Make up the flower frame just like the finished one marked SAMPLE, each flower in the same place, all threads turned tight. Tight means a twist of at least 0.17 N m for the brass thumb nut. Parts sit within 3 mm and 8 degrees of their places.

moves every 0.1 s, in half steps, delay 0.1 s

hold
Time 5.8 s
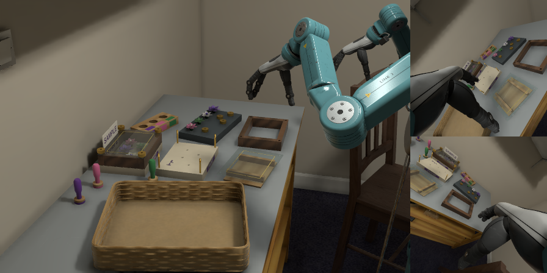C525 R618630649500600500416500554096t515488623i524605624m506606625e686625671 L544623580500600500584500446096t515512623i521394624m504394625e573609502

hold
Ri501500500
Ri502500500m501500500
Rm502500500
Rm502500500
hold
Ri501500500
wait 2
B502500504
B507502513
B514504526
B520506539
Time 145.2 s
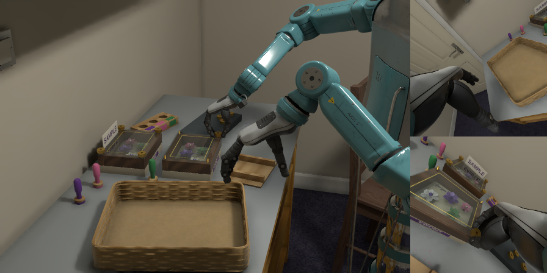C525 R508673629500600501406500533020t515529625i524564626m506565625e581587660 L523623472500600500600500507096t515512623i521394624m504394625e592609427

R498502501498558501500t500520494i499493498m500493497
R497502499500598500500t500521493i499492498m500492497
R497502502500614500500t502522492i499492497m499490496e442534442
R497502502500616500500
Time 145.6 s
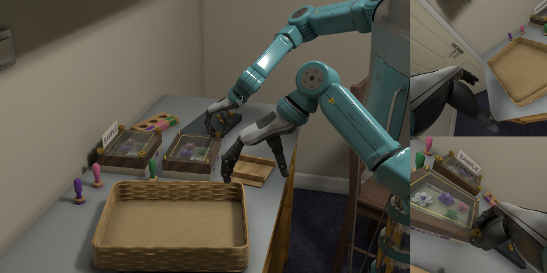C525 R508673629500600500420500560017t514532624i524562625m507565625e578590656 L523623472500600500600500508096t515512623i521394624m504394625e592609427

R498500501502616499500t503521493
R499500503502614499500i499494498e446530421
R498500501502614499500
R500500500500612500500t510521493
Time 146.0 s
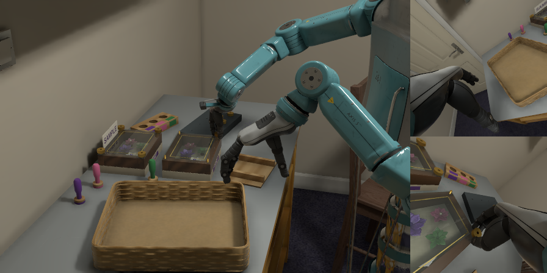C525 R508673629500600500491500600016t508532623i524561624m506565625e566597642 L522623472500600500600500508096t515512623i521394624m504394625e592609427

R497500499500606500500t515520493
R497500499500594500500t511513497i498494499m500494498
R497500499500560500500t501504499i499497499m500498499
R497500502501516502500t494499499i500498499m500501500
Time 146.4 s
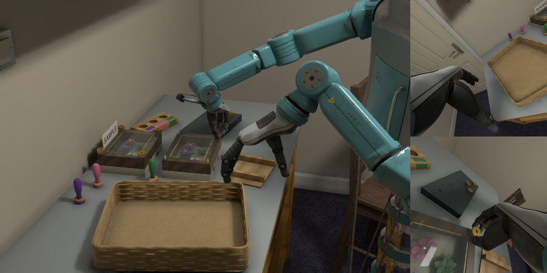C525 R508673629501600499562500578015t510534623i525565625m506563624e558601624 L523623472500600500600500508096t515512623i521394624m504394625e592609427

R497502502501464502500t494499499i500498499m500501500e512496535
R498502501500422500500t496498499i500500499m500502499
R500500500500400500500t499498500i500501500m500502500
R502500499500392500500t500496500i500503500m500504500
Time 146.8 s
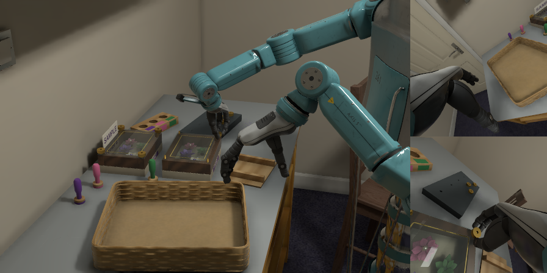C525 R507673630500600500547500588018t504532622i525565625m506566625e559600629 L523623472500600500600500507096t515512623i521394624m504394625e592609427

R502502499500388500500e544472581
R502500499499386498500t502495501i500501500m500502500
R502500499499388498500t506496501i499501500m501499500
R502500499497388499500t511500502i499501501m501500501
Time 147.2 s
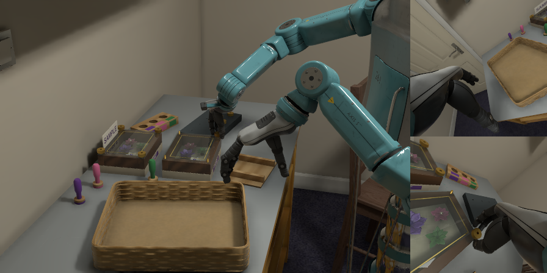C525 R508673630500600501468499595025t505528623i525567625m506570625e569595646 L522623472500600500600500507096t515512623i521394624m504394625e592609427

R501500497497386499500t509504501i499500500m501496500e557462564
R499500494497388499500i500499500
R496500490497420502500t502500500m500495500
R497498488497462502500i502499500m500496500
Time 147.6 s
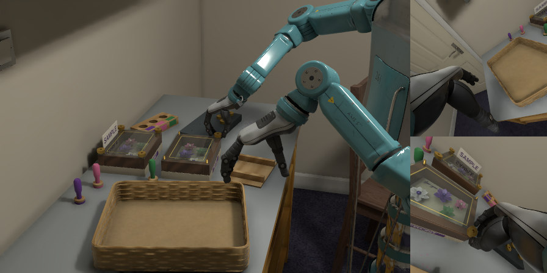C525 R509673631501600502409500541026t515529624i522572626m507567625e580588659 L523623472500600500600500507096t515512623i521394624m504394625e592609427

Rt500499500i501500500m500498500
Rt500506499i501496499m500499499
Rt501515496i500492498m499496498
Rt502521493i500489497m499492496
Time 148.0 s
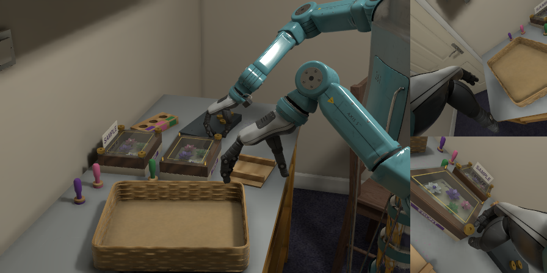C525 R508673630500600501403500525023t515529624i523571626m507563625e582587661 L522623472500600500600500507096t515512623i521394624m504394625e592609427

Rt502518494i500490498
Rm500495499
Rt502506498i500496499m500497500
R497500499t502504499i500496500m500496500
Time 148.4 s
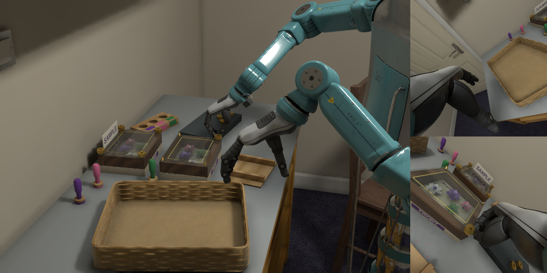C525 R508673630500600501403500525000t515548618i523560623m506557622e583587661 L523623472500600500600500507096t515512623i521394624m504394625e592609427

R497500499500536500500
R496500498500580500500t501501501i500498500e463522467
R496500498500608500500t500496502m500500501
R495500496500616500500t500481506i501503502m501506503
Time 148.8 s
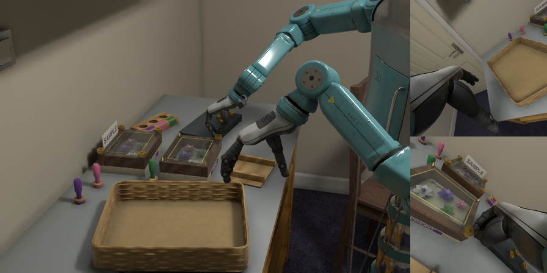C525 R508673630500600500413500549000t515549619i523558624m506555623e579589658 L523623472500600500600500507096t515512623i521394624m504394625e592609427

R498502497500616500500t501480505e438534428
R499502494500586500500t502478505
R499502491502542499500t503480504i500501500m500502500
Rt505482504
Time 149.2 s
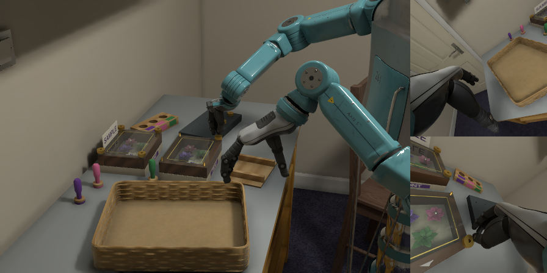C525 R508673630500600500470500595008t512538623i524561626m507561626e569595646 L523623472500600500600500507096t515512623i521394624m504394625e592609427

Rt505485503
R500504496t505488502
R499500498500500500500
Rt505490502
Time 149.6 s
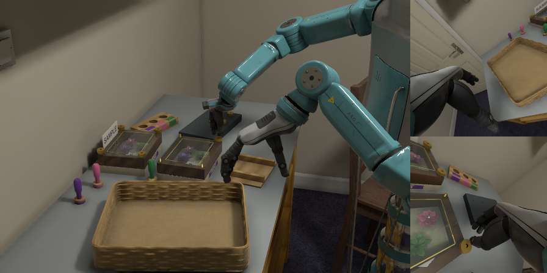C525 R508672630501600500474500597016t514530625i524561625m507561625e568595645 L523623472500600500600500507096t515512623i521394624m504394625e592609427

hold
Rt505493501
Rt505494501
R499496494
R498484497t504495501
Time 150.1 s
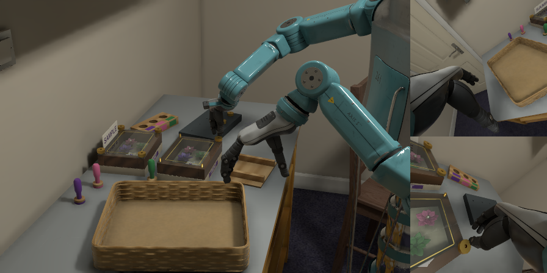C525 R508672630501600501473500596018t515529625i524561625m507561625e568595646 L523623472500600500600500507096t515512623i521394624m504394625e592609427

R495474496500504500500t504490500i500505500m500505500
R497474492500508500500t503484499i500511500m500511500
R499480484498516501500t501485499
R500484474500524500500t498495499
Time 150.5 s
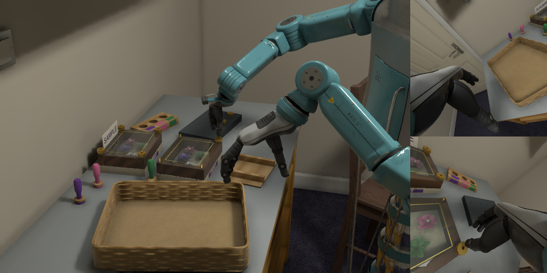C525 R508668629501600500476500597036t519517625i524568625m507569625e568594646 L523623472500600500600500508096t515512623i521394624m504394625e592609427

R500486467500530500500t496505499
R501486464500532500500t497508500
R501488468500528500500t498506500
R501490476500520500500
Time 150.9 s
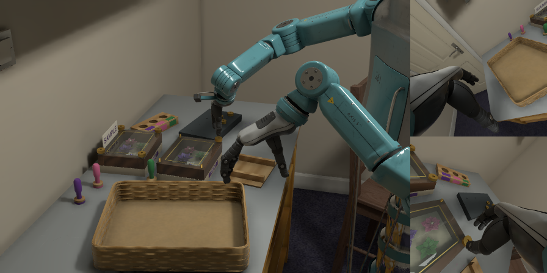C525 R508665622500600500497500600038t516519624i524572625m507572625e564595640 L522623472500600500600500508096t515512623i521394624m504394625e592609427

R500494486500512500500
hold
hold
R500500500
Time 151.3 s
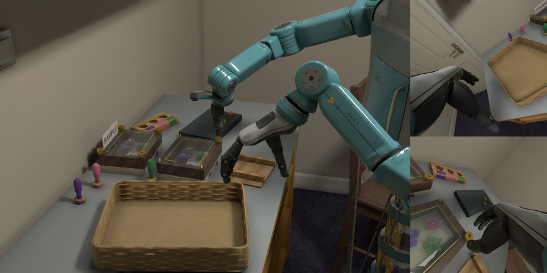C525 R508664619500600500505500600036t515521624i524572625m507572625e562596637 L522623472500600500600500507096t515512623i521394624m504394625e592609427

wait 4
R501502502
hold
hold
hold
R500512500
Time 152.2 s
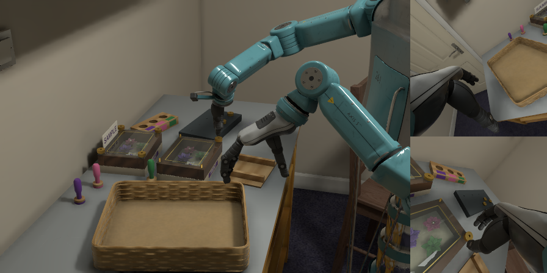C525 R508664620500600500505500600036t515521624i524572625m507572625e562596637 L522623472500600500600500507096t515512623i521394624m504394625e592609427

R501526497
R501528497
R500524500
R500520500
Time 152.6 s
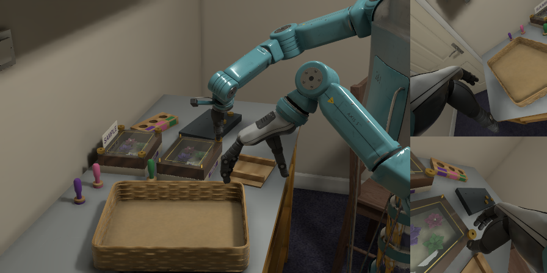C525 R508669619500600500505500600036t515521624i524572625m507572625e562598636 L522623472500600500600500507096t515512623i521394624m504394625e592609427

R500518500
R500512500
hold
hold
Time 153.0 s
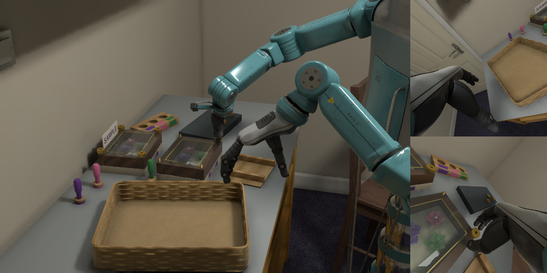C525 R508672619500600500505500600036t515521624i524572625m507572625e562600634 L522623472500600500600500507096t515512623i521394624m504394625e592609427

Rt500502500i500497500m500497500
Rt500505500i500495500m500495500
Rm500495500
Rt500505500i500495500m500495500
Rt500504500i500495500m500495500
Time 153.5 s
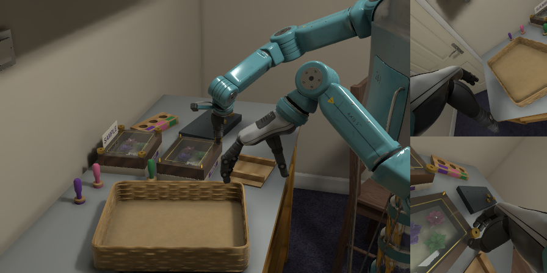C525 R508672619500600500505500600028t515525624i524568625m507568625e562600634 L522623472500600500600500507096t515512623i521394624m504394625e592609427

Rt500504500i500495500m499500500
Rt500504500i500500499m500501500
Rt500504500i500501500
Rt500504500
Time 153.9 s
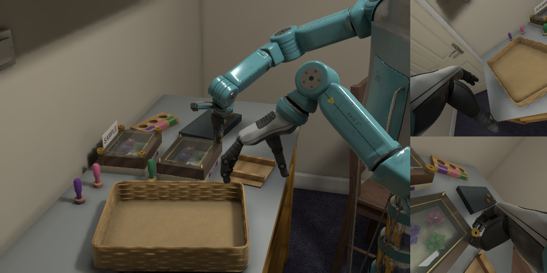C525 R508672620500600500505500600022t516530624i524566625m506567626e562600635 L522623472500600500600500507096t515512623i521394624m504394625e592609427

Rt500504500
Rt499500500i500498500m500499500
Rt500509497i499494498m500494498
Rt501518493i498489497m499489496
Rt503525490i498486496m499487495
Ri498487496
Rm500488495
Rt502523491
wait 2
R503500508e500492507
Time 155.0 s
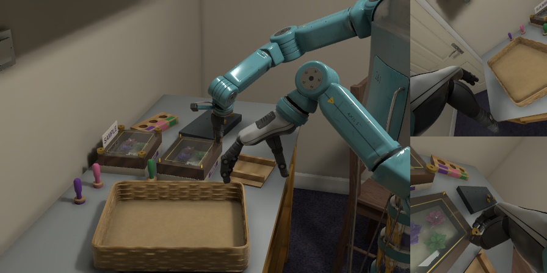C525 R508672619500600500505500600016t516534624i524565625m506565625e562600634 L522623472500600500600500507096t515512623i521394624m504394625e592609427

R505500516
R507500522
R509500525
R509500525
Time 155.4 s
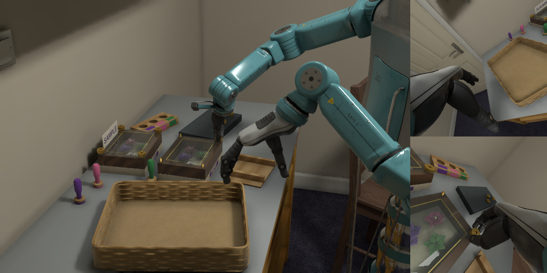C525 R509672622500600499504501600016t516533624i524564625m506565625e563598637 L522624472500600500600500508096t515512623i521394624m504394625e592609427

R509500525
R509500525
R508500524
R505500516t502525490m500490496
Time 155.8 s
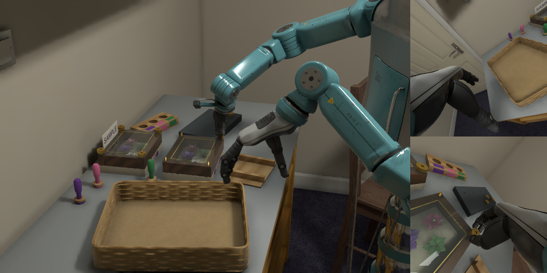C525 R510672625500600499504501600016t516533624i524564625m506565625e565598639 L522624472500600500600500507096t515512623i521394624m504394625e592609427

hold
hold
R501500506501542502500t501524490
R499498506501582502500t501523491i498489497m500491497
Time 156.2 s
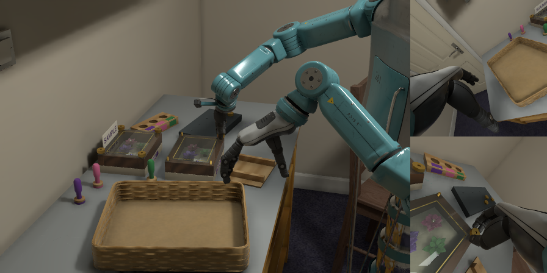C525 R510672627500600499504501600016t516533624i524564625m506565625e565598640 L522624472500600500600500507096t515512623i521394624m504394625e592609427

R499498503502600499500t502522492
R501500502502594499500t502517495i499493498m500493498
R503500501502560499500t502506498i500498499m500497499
R503500501500514500500t501500500i500501500m500500499e494494490
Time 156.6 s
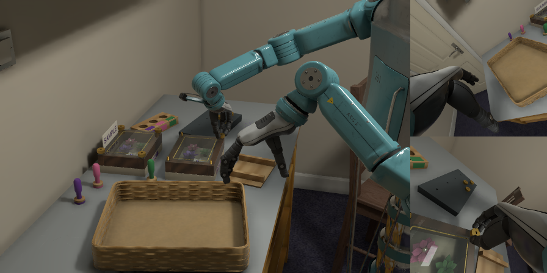C525 R510672627499600500563500577016t514533624i524563625m507565625e559601628 L522624472500600500600500508096t515512623i521394624m504394625e592609427

R503500501500456500500t501499500i500502500m500501500
R501500502500412500500t500499500i499502500m500502500
R503500501500390500500t500499500i500502500m500502500
R503500501500386500500t499497499i500503500m500504500e538476580
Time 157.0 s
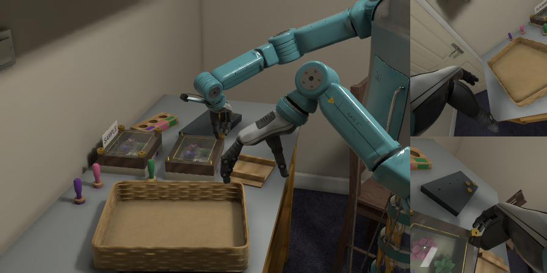C525 R510672627500600500545500590021t515530625i524565625m507567625e561600632 L522623472500600500600500507096t515512623i521394624m504394625e592609427

R503500501500386500500i500502500m500502500
R502500499499386498500m500499500
R502500499499386498500e555464572
R502500499498386501500t500501500i500498500
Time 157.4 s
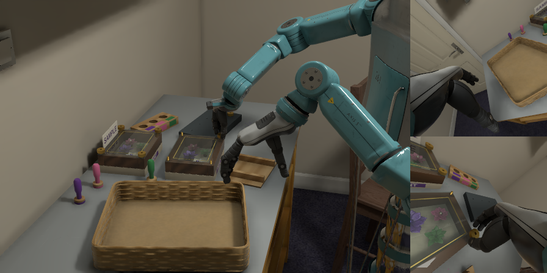C525 R511672627500600500454500589026t515527624i524568625m507568625e573593652 L522623472500600500600500507096t515512623i521394624m504394625e592609427

R500500500498384501500t500503500i500495500m500495500
R501500502498392501500
R501498502498432501500t500503500i500495500m500495500
R500498500498480501500t501503499i499499499m499499499
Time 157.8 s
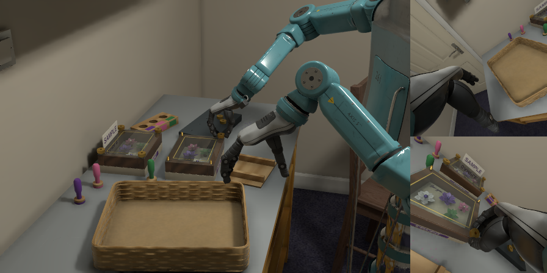C525 R511672628500600500407500538021t515529624i524565625m507564625e582588660 L523623472500600500600500507096t515512623i521394624m504394625e592609427

R499500498500540500500t501512497i499494498m499495498e479506485
R498500497500588500500t502516495i498492497m499493497
R498498497500610500500t502516495i499491497m500493497
R497498499500614500500t503518494i498491497m500492497e442534437
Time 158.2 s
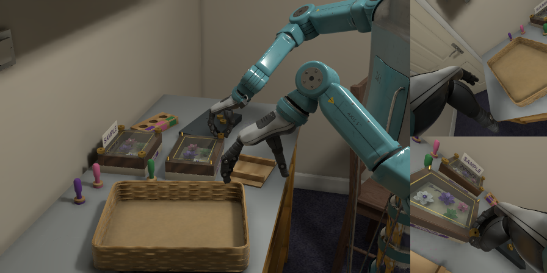C525 R511672627500600500417500556017t514531623i524563625m506563625e579589658 L523623472500600500600500508096t515512623i521394624m504394625e592609427

R497498499500614500500t503520493i498490497m500491496
R497498499503614501500t504522492i498490497
R497498499503614501500t504523492i499488497m500489496e449528423
R497498499502616499500
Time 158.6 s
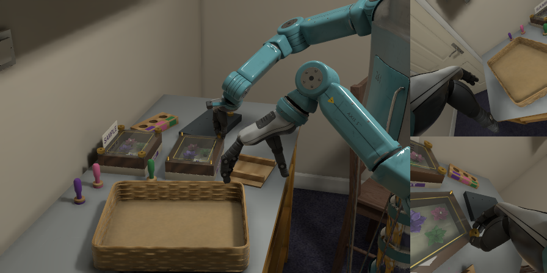C525 R511672627500600499485501599017t514531623i523563625m506562624e568597644 L523623472500600500600500508096t515512623i521394624m504394625e592609427

R497498499500616500500
R499500498500606500500t503517494i498491497m499492496
R499500498500568500500t501506499i499497499m499497499
R500498500500518500500t500499500i499500500m500501500
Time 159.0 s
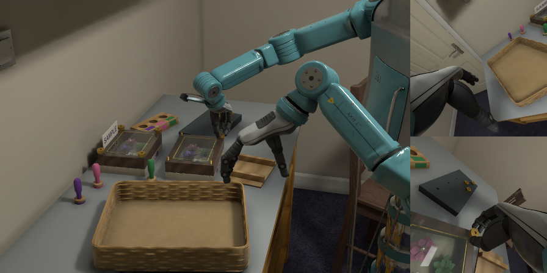C525 R510672627500600500562500578016t514531623i525562625m507563625e559601628 L522623472500600500600500507096t515512623i521394624m504394625e592609427

R500498500500458500500t500498500i500501500
R500500500501412502500t500498500i500501500m500502500e525488562
R500500500501390502500t500498500i500502500
R500500500500386500500t500497499i500503499m500503499
